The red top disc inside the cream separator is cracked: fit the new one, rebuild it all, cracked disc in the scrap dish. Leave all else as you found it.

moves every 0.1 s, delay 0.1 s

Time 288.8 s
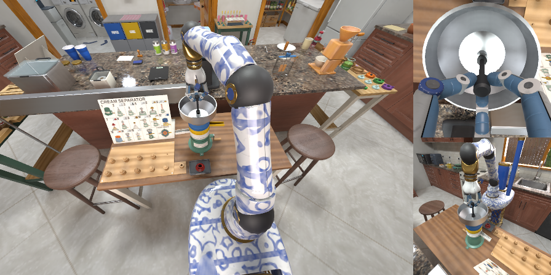C554 R489605387501600500407500536016t500484645i514508645m487508645e523545314 E494554

R500505500
R500505499
R500505500
hold
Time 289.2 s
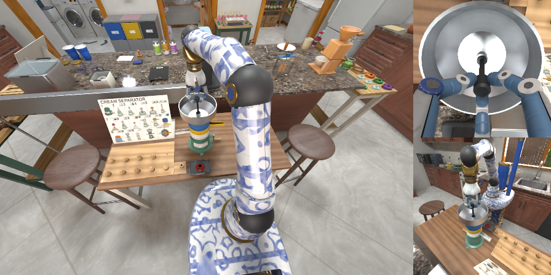C554 R489608387501600500407500536016t500484645i514508645m487508645e523545314 E494554

R500499500
hold
R500500500m517489489
hold
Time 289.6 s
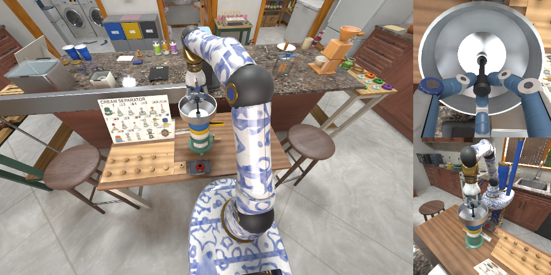C554 R489607387501600500407500536016t500484645i514508645m487508645e523545314 E494554

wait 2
R500499500t500508496i489493494m510493494
Rt500501499i498499499m502499499
R500498500t500499500i501500500m499500500
R500496500t500499500i501501500m499501500
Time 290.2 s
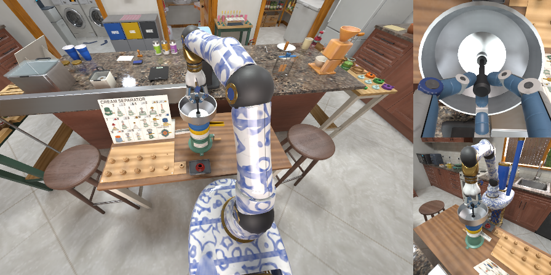C554 R489607387501600500407500536017t500483645i514508645m486508645e523545314 E494554

R500491500t500499500i502501500m499501500
R500485500t500498500i502501500m498501500
R501479499t500492500i507504500m493504500
R504475496t500486501i512507501m488507501
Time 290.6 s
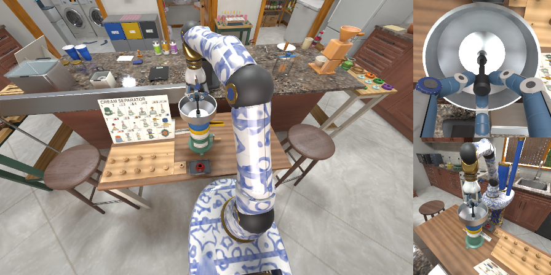C554 R489602387500600500407500536022t500480646i517509646m484509646e523544314 E494554

R512476488t500482501i516509501m484510501
R521480479t500481501i517510501m482510501
R529485471t500484500i515509500m484509500
R533490467499500500500
